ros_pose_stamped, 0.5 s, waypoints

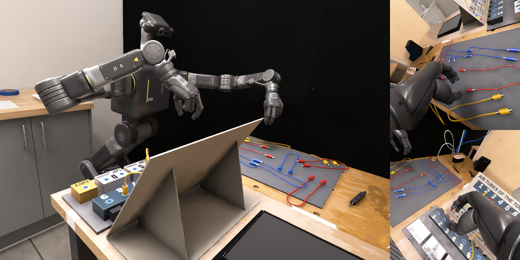R 429 -270 1090, -5 25 -97, 98 17 0, 34, tips 15 22 124, 24 71 125, 6 72 125, -10 40 66, -21 39 60. L 619 183 1006, -1 -1 -100, -46 89 0, 27, tips 15 -26 124, 23 -68 125, 6 -68 126, -10 -40 66, -21 -39 59. Base. Camera 808 -956 1292, -43 85 -32, 88 47 8
right_pose: {position: {x: 0.4285, y: -0.2703, z: 1.0902}, orientation: {x: -0.638, y: -0.760, z: -0.082, w: 0.099}}
right_gripper: {position: 0.0345}
right_thumb: {thumb_x: 0.0148, thumb_y: 0.0220, thumb_z: 0.1244}
right_index: {index_x: 0.0237, index_y: 0.0714, index_z: 0.1255}
right_middle: {middle_x: 0.0063, middle_y: 0.0716, middle_z: 0.1253}
right_ring: {ring_x: -0.0098, ring_y: 0.0401, ring_z: 0.0660}
right_little: {little_x: -0.0214, little_y: 0.0388, little_z: 0.0598}
left_pose: {position: {x: 0.6187, y: 0.1828, z: 1.0058}, orientation: {x: 0.238, y: -0.971, z: 0.003, w: 0.005}}
left_gripper: {position: 0.0274}
left_thumb: {thumb_x: 0.0153, thumb_y: -0.0257, thumb_z: 0.1242}
left_index: {index_x: 0.0235, index_y: -0.0679, index_z: 0.1252}
left_middle: {middle_x: 0.0061, middle_y: -0.0683, middle_z: 0.1256}
left_ring: {ring_x: -0.0097, ring_y: -0.0400, ring_z: 0.0658}
left_little: {little_x: -0.0213, little_y: -0.0391, little_z: 0.0593}
base: {forward: 0.0000, left: 0.0000, turn_left: 0.000}

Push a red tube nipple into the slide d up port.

right_pose: {position: {x: 0.4286, y: -0.2710, z: 1.0899}, orientation: {x: -0.638, y: -0.760, z: -0.082, w: 0.099}}
right_gripper: {position: 0.0341}
right_thumb: {thumb_x: 0.0149, thumb_y: 0.0228, thumb_z: 0.1243}
right_middle: {middle_x: 0.0063, middle_y: 0.0709, middle_z: 0.1252}
right_ring: {ring_x: -0.0098, ring_y: 0.0402, ring_z: 0.0656}
right_little: {little_x: -0.0211, little_y: 0.0388, little_z: 0.0598}
left_pose: {position: {x: 0.6514, y: 0.1795, z: 0.9421}, orientation: {x: 0.090, y: -0.996, z: -0.001, w: 0.000}}
left_gripper: {position: 0.0275}
left_thumb: {thumb_x: 0.0154, thumb_y: -0.0256, thumb_z: 0.1242}
left_middle: {middle_x: 0.0061, middle_y: -0.0684, middle_z: 0.1255}
left_ring: {ring_x: -0.0098, ring_y: -0.0400, ring_z: 0.0654}
left_little: {little_x: -0.0210, little_y: -0.0393, little_z: 0.0590}
